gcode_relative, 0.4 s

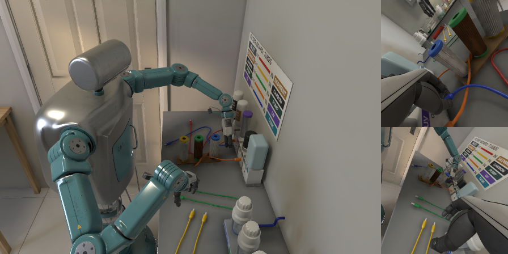R 421 -192 185, 0 -1 -100, 42 91 -1, 58, tips 15 10 124, 21 83 125, 4 83 125. L 562 294 53, 13 3 -99, -22 98 0, 8, tips 16 -37 124, 21 -59 125, 5 -60 125. Base. Camera 511 -812 928, -10 81 -58, 99 15 3

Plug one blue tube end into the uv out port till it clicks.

T1 G91 G1 X0.0 Y0.0 Z0.0 A0.0 B0.0 C0.0 S58.4
T2 G91 G1 X8.5 Y1.8 Z-5.4 A0.0 B0.0 C0.0 S0.0
T2 M100 (thumb) -0.5 1.0 1.0
